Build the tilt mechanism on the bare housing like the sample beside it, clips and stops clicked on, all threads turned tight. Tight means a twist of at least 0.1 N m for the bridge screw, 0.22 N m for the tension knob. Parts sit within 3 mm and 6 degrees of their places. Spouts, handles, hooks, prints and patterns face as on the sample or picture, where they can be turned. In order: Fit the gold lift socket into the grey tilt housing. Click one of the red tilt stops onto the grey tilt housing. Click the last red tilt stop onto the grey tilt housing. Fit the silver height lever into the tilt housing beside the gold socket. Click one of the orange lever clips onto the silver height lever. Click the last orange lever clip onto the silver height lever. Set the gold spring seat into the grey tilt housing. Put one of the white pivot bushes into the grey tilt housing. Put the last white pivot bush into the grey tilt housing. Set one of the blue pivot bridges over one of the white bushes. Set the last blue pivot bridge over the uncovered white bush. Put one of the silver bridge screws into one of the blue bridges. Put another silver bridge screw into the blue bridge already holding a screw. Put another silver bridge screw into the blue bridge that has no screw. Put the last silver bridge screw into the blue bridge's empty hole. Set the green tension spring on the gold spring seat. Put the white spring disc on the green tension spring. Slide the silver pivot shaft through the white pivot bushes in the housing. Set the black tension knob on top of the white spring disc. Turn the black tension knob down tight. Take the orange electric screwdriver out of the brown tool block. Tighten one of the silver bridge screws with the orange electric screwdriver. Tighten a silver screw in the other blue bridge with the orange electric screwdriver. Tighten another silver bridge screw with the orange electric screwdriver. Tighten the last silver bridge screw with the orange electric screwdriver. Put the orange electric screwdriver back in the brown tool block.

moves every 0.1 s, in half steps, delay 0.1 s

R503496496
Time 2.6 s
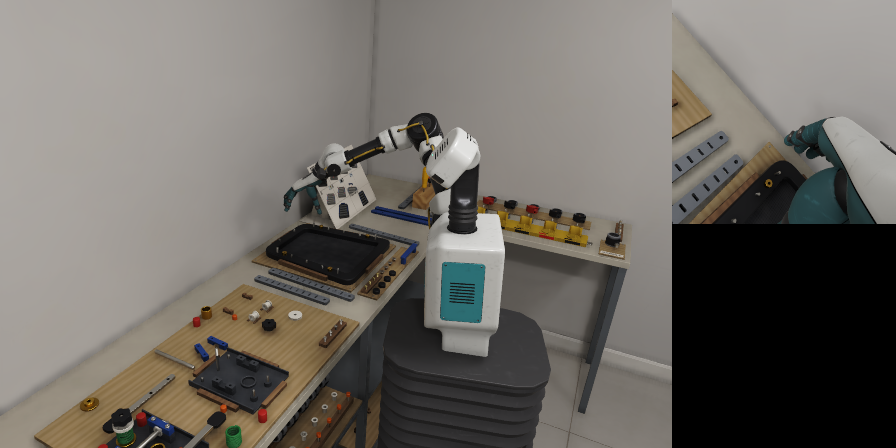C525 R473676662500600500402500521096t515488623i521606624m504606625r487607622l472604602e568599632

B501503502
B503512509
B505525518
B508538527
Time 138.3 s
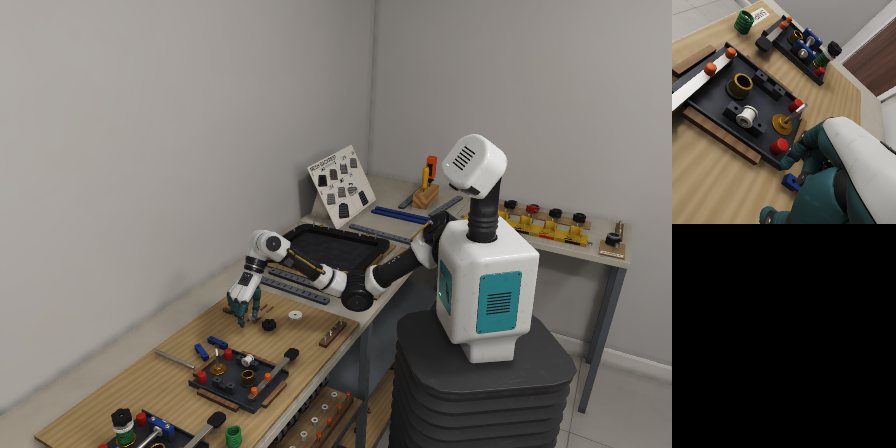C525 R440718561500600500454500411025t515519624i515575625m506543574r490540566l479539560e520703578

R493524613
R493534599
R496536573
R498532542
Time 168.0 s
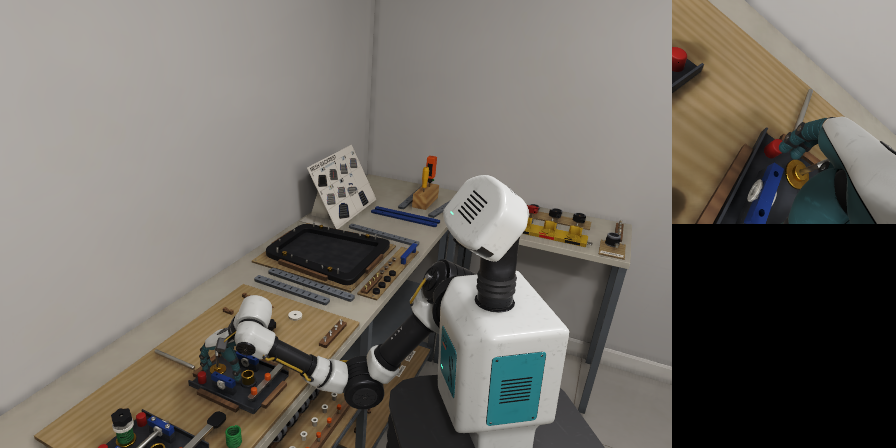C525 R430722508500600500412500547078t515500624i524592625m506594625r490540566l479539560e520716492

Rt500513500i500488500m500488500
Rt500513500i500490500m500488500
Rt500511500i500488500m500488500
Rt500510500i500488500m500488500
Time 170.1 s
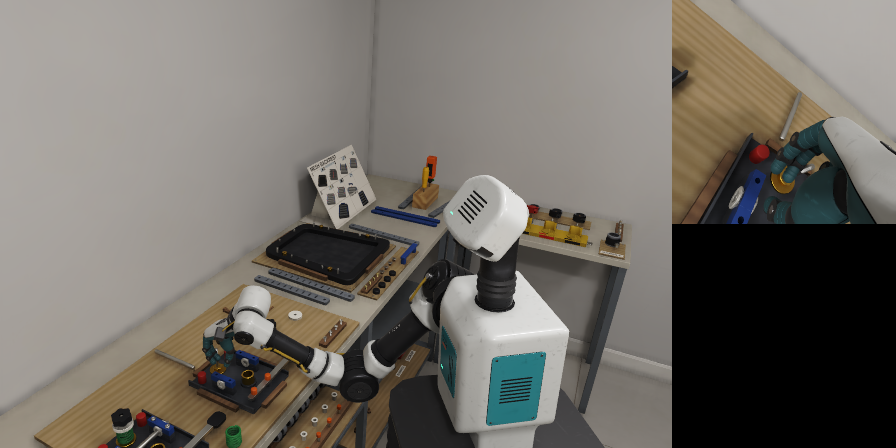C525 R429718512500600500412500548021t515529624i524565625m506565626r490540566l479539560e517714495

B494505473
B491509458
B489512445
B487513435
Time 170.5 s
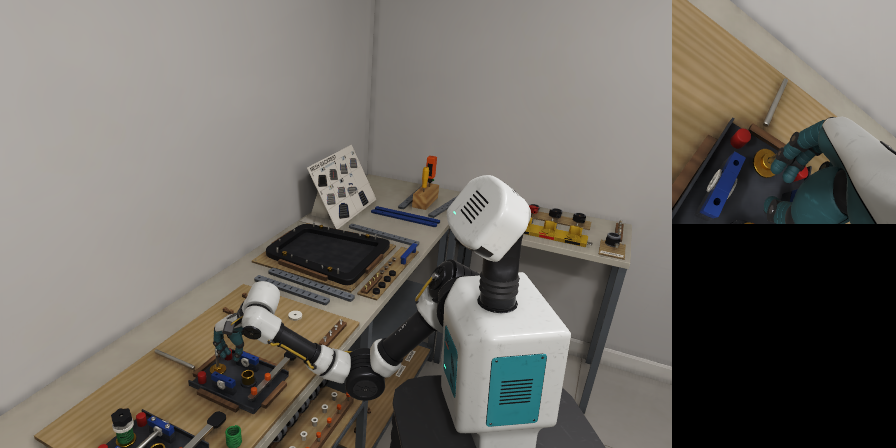C525 R437718520500600500416500554021t515529624i524565625m506565626r490540566l479539560e523714497

B485514428
B485515426
B485515427
B486515430
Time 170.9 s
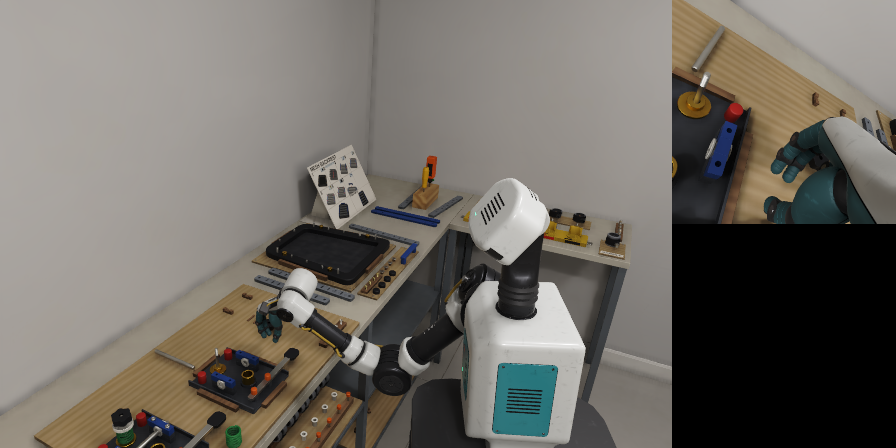C525 R462718541500600500428500570021t515529624i524565625m506565626r490540566l479539560e541714501

B487513437
B489511447
B492508460
B495505475
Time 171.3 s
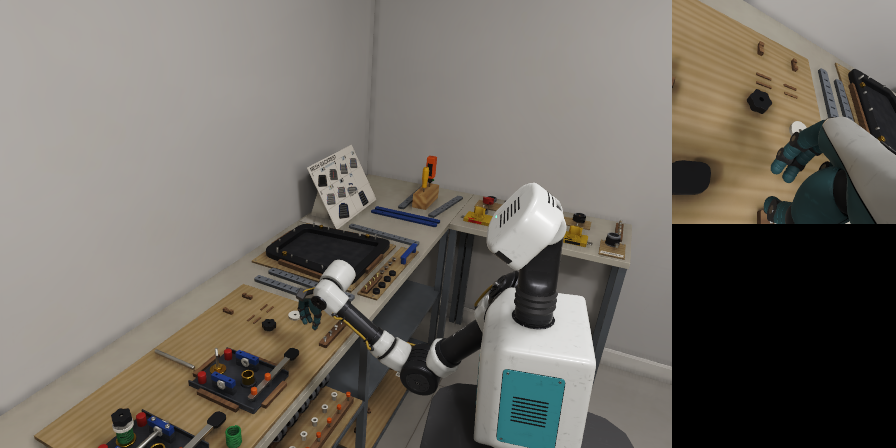C525 R488718555500600500442500582021t515529624i524565625m506565626r490540566l479539560e558714502

hold
hold
B500500500
R500506498
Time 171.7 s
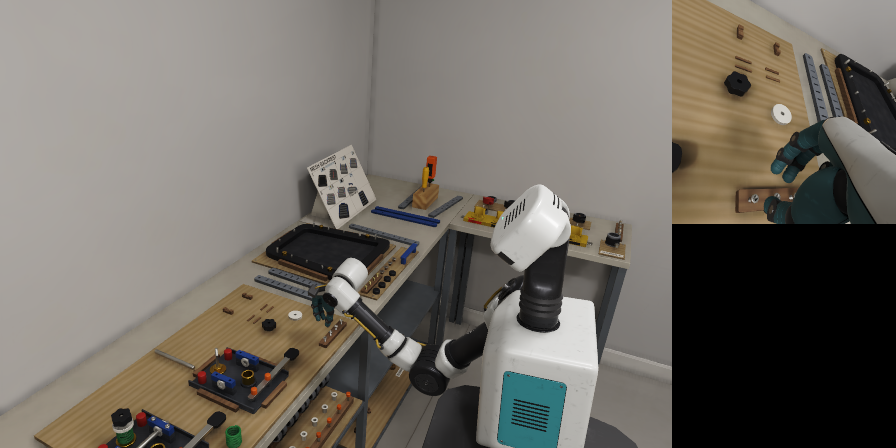C525 R494718559500600500446500584021t515529624i524565625m506565626r490540566l479539560e563714502

R505516495
R505536495
R504550499500502500500
R504548501
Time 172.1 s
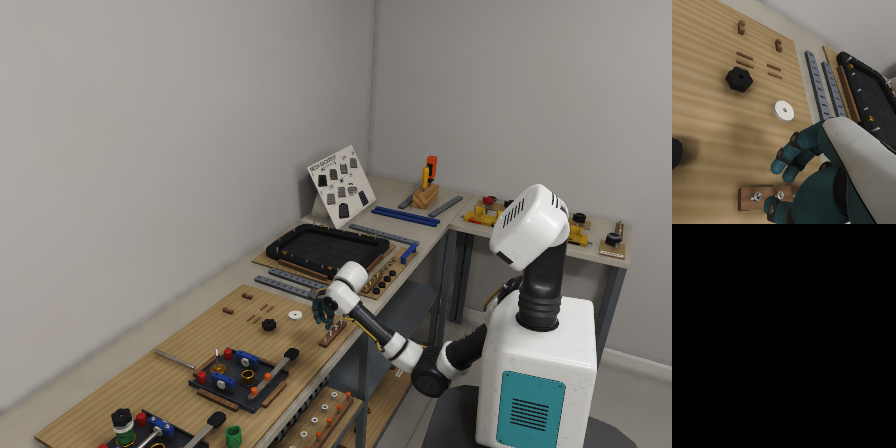C525 R495721559500600500446500584021t515529624i524565625m506565626r490540566l479539560e565715501

R504534499
R502514498
hold
hold
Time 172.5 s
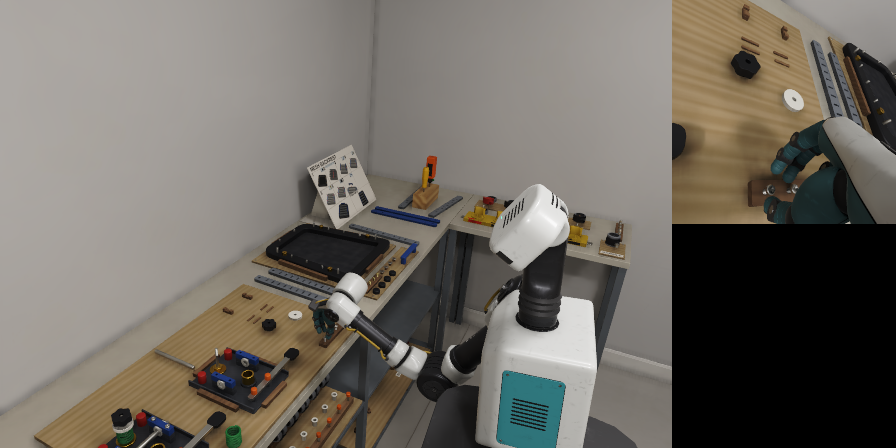C525 R495729559500600500447500585021t515529624i524565625m506565626r490540566l479539560e568717499

hold
R501502496t500505500i500496500m500494500
R503508496
R503514496t500505500i500495500m500494499
R503512496t500505500i500495500m500494499
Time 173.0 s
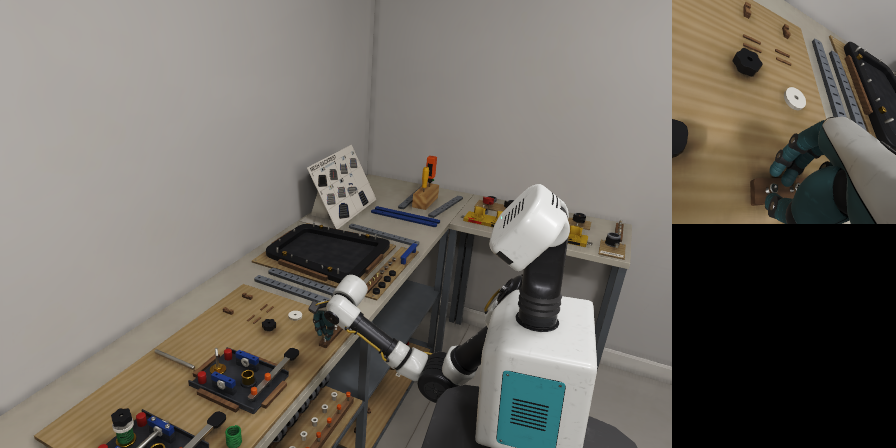C525 R495730559500600500447500585014t515532624i524562625m506560626r490540566l479539560e568717499

R500508498t500504500i500495500m500494500
Rt500505500i500495500
Rt500505500i500495500m500495500
Rt500503499i499499499m500499499
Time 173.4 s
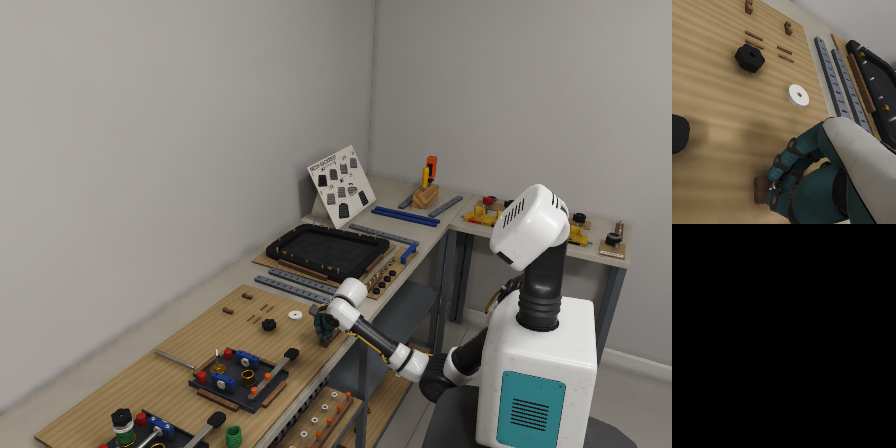C525 R495733559500600500447500585004t515536625i524557626m506554626r490540566l479539560e569718499

Rt500505498i499498499m500498499r500501498l500501498
Rm500500499r500500497l501500497
Rt500507498i499495499m500497499l501500497
Rr500500497l501500498
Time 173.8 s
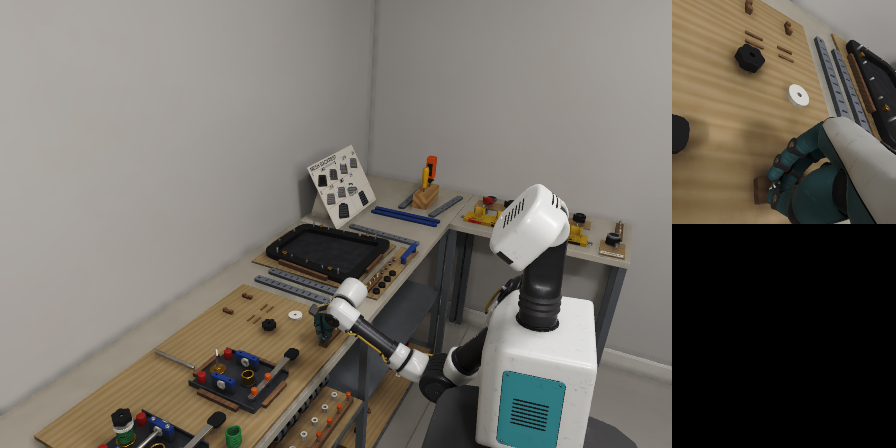C525 R495733559500600500447500585002t515538624i524557626m506553625r490540563l479539557e569718499

R501492496
R501490496r500501498l500501498
R500490498
hold
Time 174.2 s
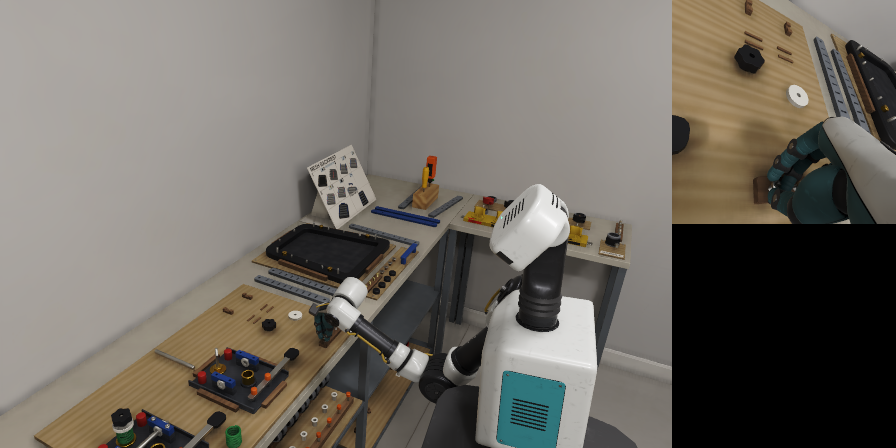C525 R495732559500600500447500585001t515538624i524556626m507552625r490541561l479540555e569718499

hold
hold
R501484496
R499474496
